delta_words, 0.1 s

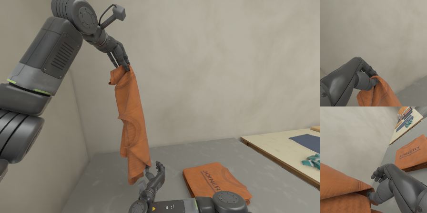R -40 465 480, -34 3 94, 94 0 34, 38, tips 15 21 124, 21 73 125, 4 73 125, -13 74 122, -27 76 109. L -145 -45 502, 30 81 50, 8 50 -86, 0, tips 15 -38 125, 21 -52 126, 4 -51 126, -12 -47 122, -27 -49 109. Base. Head -5 15. Camera 727, 0 26 97, 100 0 0

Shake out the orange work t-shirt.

R left 1 away 10 tipaway 0 close 1t500500500i500500500m500500500r500501500l500500500 L right 0 tipaway 0t504468485i498520491m501509495r500500500l499500500 E500500
